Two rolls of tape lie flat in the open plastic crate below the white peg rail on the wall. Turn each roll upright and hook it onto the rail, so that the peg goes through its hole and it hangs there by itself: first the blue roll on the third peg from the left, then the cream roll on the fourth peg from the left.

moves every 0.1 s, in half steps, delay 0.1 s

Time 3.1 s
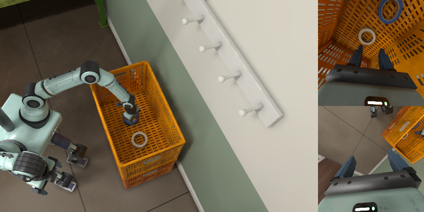C565 R416768296500600500534500594094e350743310 L484911415513599490560501580046e435792428

L472622554495500490500
L466620552495500490500
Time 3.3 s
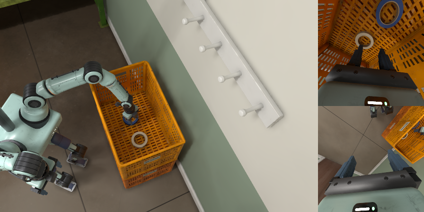C565 R416768296500600500534500594094e350743310 L482925421517598488560500580046e436799433

L460620551493500491500
L454618549493500491500
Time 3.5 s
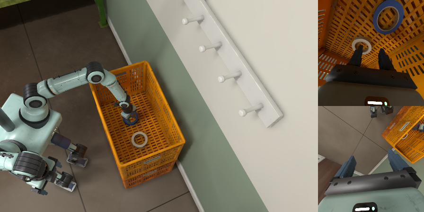C565 R416768296500600500534500594094e350743310 L479932424519597486560500580046e436808438

L450610544494500494500
L451598538496500494500
